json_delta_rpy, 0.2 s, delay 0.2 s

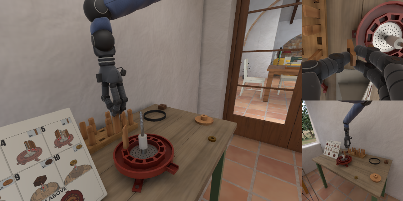R 739 -334 207, -4 2 -100, -93 38 5, 3, tips 0 -14 176, 15 12 178, -15 12 178. Base. Camera 427 132 418, 30 -90 -31, -95 -30 -5

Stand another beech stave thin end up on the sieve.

{"arm": {"position": {"x": -15.4, "y": 2.0, "z": -6.0}, "grip": 0.00, "thumb": {"thumb_x": 0.0, "thumb_y": -2.4, "thumb_z": 0.9}, "index": {"index_x": 0.0, "index_y": 0.9, "index_z": 0.8}}}
